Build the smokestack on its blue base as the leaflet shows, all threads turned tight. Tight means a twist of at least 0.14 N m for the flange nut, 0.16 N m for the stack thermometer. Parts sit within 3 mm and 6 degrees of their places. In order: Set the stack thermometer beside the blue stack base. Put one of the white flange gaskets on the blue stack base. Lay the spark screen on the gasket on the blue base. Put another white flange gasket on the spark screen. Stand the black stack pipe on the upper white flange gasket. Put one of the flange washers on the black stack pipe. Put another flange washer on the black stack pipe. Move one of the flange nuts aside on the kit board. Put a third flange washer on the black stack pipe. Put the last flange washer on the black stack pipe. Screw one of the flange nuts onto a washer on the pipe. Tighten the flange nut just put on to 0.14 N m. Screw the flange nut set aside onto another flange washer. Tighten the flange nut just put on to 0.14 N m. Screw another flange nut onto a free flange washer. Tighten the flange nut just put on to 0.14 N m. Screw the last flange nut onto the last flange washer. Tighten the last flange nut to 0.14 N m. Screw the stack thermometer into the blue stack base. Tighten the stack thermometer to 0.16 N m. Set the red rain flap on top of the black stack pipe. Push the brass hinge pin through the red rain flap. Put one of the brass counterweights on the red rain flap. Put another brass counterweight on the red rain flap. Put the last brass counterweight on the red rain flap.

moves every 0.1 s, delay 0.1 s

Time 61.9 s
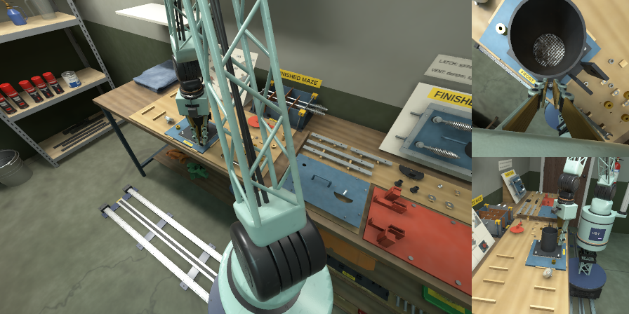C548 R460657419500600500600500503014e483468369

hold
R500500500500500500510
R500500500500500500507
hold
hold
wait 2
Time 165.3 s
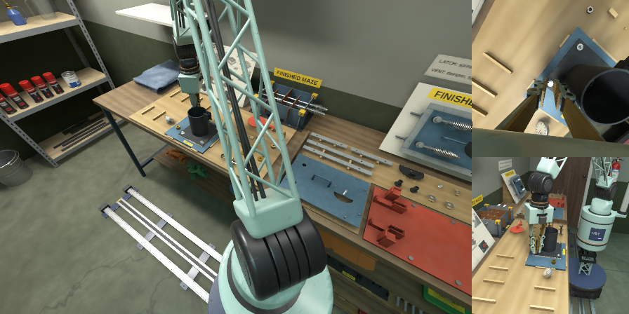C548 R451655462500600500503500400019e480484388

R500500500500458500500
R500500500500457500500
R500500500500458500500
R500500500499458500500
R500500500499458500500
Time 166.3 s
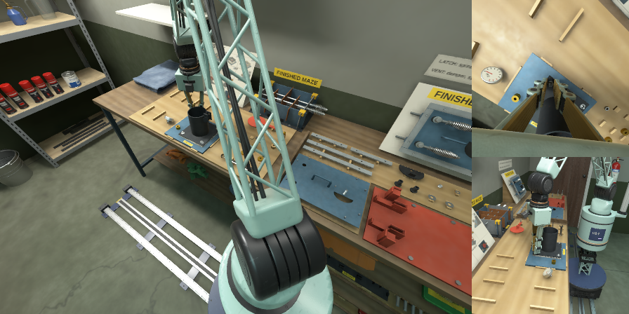C548 R451655462500600500600500509019e480484388

R500500500500458500500
R500500500500458500500
R500500500500458500500
R500500500500458500500
R500500500500458500500
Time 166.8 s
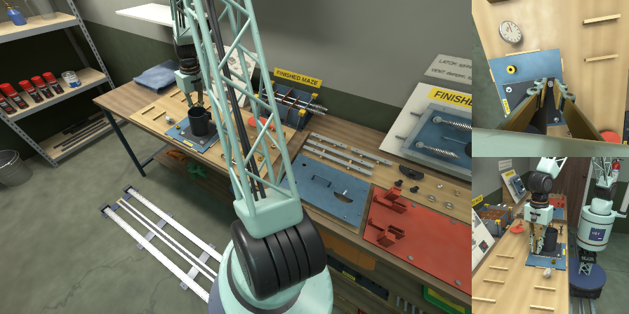C548 R451655462500600500565500576019e480484388

R500500500500458500500
R500500500500458500500
R500500500500458500500
R500500500500458500500
R500500500500458500500
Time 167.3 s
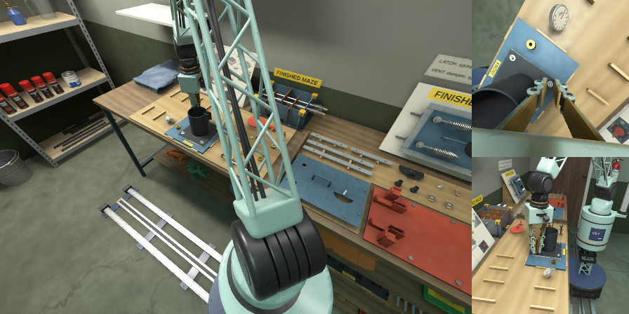C548 R451655462500600500501500600019e480484388

R500500500500457500500
R501500500500457500500
R500500500500458500500
R500500500500458500500
R500500500500458500500
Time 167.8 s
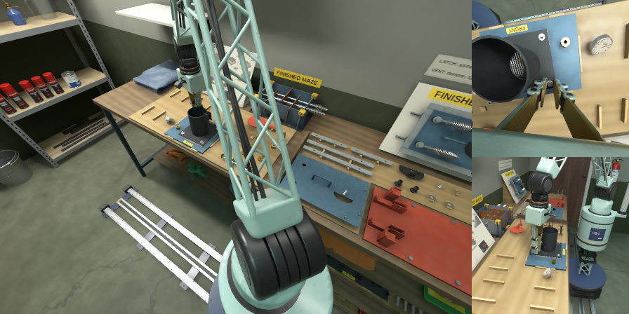C548 R451655462500600500425500567019e480484388

R500500500500465500500
R500500500500482500500
hold
R500500500500500500500
R500500500500500500481
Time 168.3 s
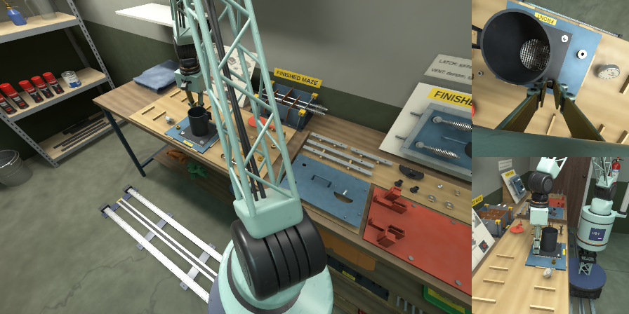C548 R451655462500600500408500540019e480484388

hold
hold
hold
hold
hold
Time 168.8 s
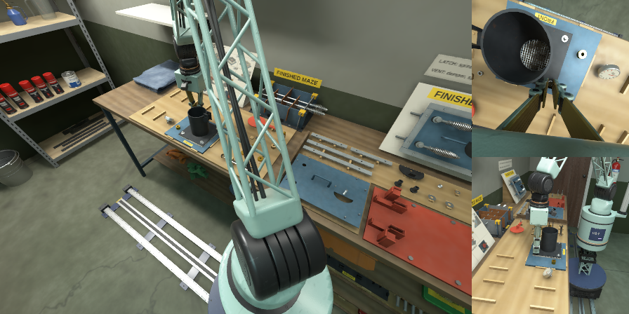C548 R451655462500600500408500540012e480484388

R500500500500508500500
R500500500500524500500
R500500500500537500500
R500500500500542500500
R500500500500543500500
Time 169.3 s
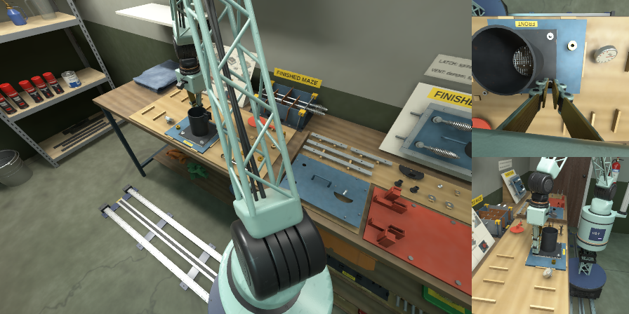C548 R451655462500600500435500576012e480484388

R500500500500542500500
R500500500500542500500
R500500500500542500500
R500500500500542500500
R500500500500542500500
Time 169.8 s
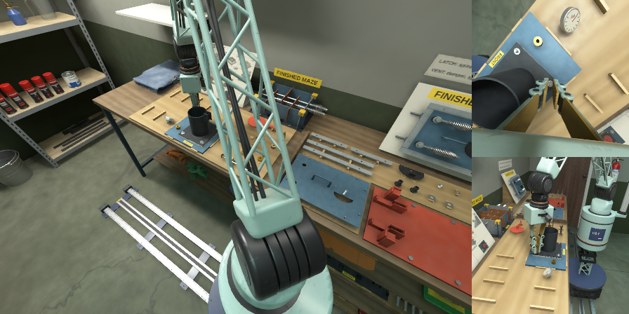C548 R451655462500600500507500600012e480484388

R500500500500543500500
R500500500500543500500
R500500500500542500500
R500500500500542500500
R500500500500542500500
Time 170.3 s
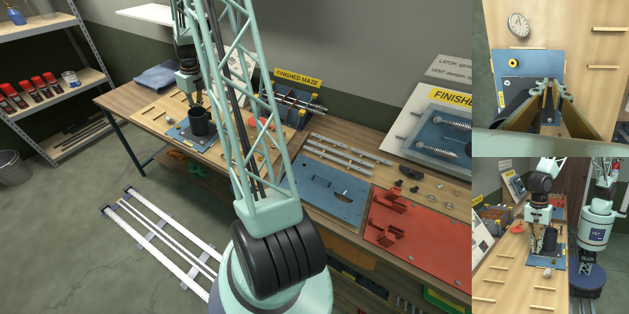C548 R451655462500600500570500572012e480484388

R500500500500542500500
R500500500500542500500
R500500500500542500500
R500500500500543500500
R500500500500542500500
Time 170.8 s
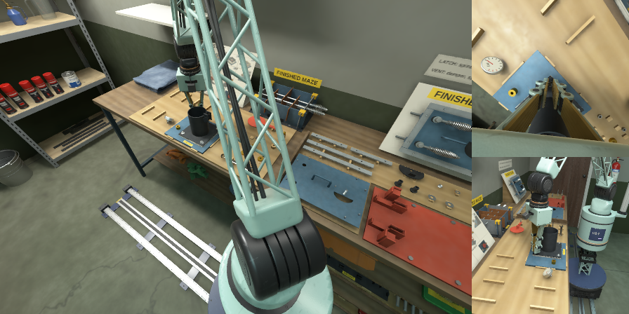C548 R451655463500600500600500502012e480484388

R500500500500542500500
R499500500500542500500
R499500500500542500500
R499500500500543500500
R500500500500543500500
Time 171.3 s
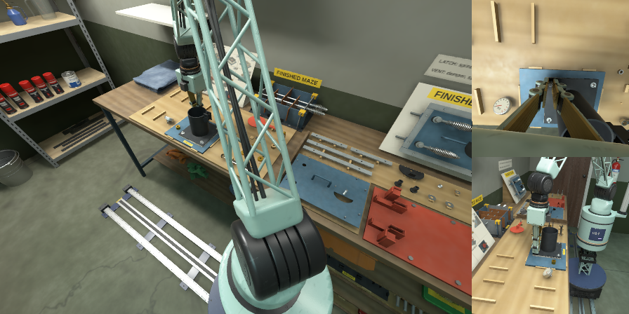C548 R451655462500600500567500426012e480484388

R499500500500542500500
R499500500500542500500
R499500500500542500500
R499500500500542500500
R499500500500542500500
